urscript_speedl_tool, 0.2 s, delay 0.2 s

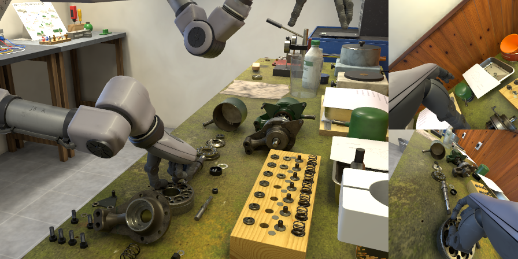R -47 380 685, -5 100 4, 84 2 54, 6, tips 16 33 108, 22 63 110, 5 45 63, -12 43 56, -28 40 51. L 286 84 920, 0 100 0, -93 0 37, 96, tips 15 12 123, 26 -105 124, 5 -106 125, -16 -106 122, -40 -102 103. Base. Camera 405, 0 35 94, 100 0 0

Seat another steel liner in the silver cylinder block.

speedl(in_tool([-0.018, 0.027, -0.076, -0.03, -0.03, -0.13]), a=5) # right
rq_move(203) # right
set_thumb([0.000, -0.038, 0.005]) # right
set_index([0.006, 0.032, 0.000]) # right
set_middle([0.000, 0.000, 0.029]) # right
set_ring([0.001, -0.005, 0.024]) # right
set_little([0.001, -0.005, 0.019]) # right
speedl(in_tool([0.000, 0.000, 0.000, 0.00, 0.00, 0.00]), a=5) # left
rq_move(0) # left
set_thumb([0.000, 0.000, 0.000]) # left
set_index([0.000, 0.000, 0.000]) # left
set_middle([0.000, 0.000, 0.000]) # left
set_ring([0.000, 0.000, 0.000]) # left
set_little([0.000, 0.000, 0.000]) # left
set_base([0.000, 0.000, 0.00])
